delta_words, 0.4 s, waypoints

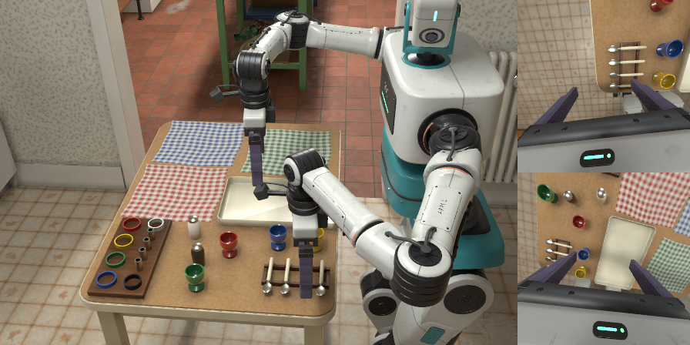R -38 819 1196, 0 100 0, 3 0 100, 128. L 56 900 921, 0 100 0, 3 0 100, 128. Base. Camera 1017, -3 58 82, 100 5 0

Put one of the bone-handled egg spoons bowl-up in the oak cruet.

R right 1 near 1 tipaway 0 L right 1 near 1 tipaway 0 B502500467
